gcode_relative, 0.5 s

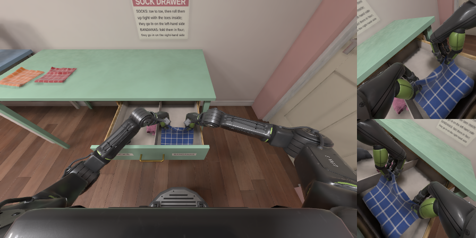R 476 -55 126, -7 19 -98, 94 33 -1, 0, tips 18 41 124, 20 56 127, 5 54 125, -12 49 122, -27 50 109. L 481 65 129, -7 -18 -98, -95 33 0, 0, tips 18 -42 123, 20 -55 127, 5 -50 124, -12 -47 122, -28 -49 110. Base. Head 0 52. Camera 98 0 694, 61 0 -79, 0 -100 0

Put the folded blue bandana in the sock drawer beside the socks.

T1 G91 G1 X35.0 Y0.7 Z-34.1 A-2.0 B5.4 C0.4 S0.0
T1 M100 (ring) -0.5 -1.0 0.4
T2 G91 G1 X35.0 Y0.1 Z-33.4 A2.0 B5.0 C-0.5 S0.0
